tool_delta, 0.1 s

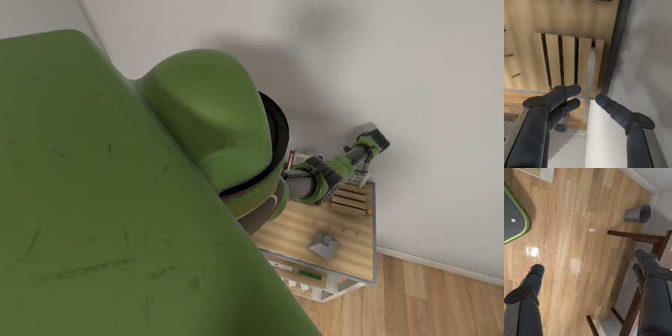R 403 887 -250, 43 90 2, 90 -43 3, 126, tips 0 -75 146, 12 74 147, -12 74 147. L 469 831 586, 12 99 -9, 28 5 96, 21, tips 0 20 145, 12 -18 146, -12 -18 146. Base. Head 68 55. Camera 998, 0 82 58, 100 0 0

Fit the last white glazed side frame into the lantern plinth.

Ri500500500m500500500 L502500508500500500501t500500500i500500500m500500500 B500500500
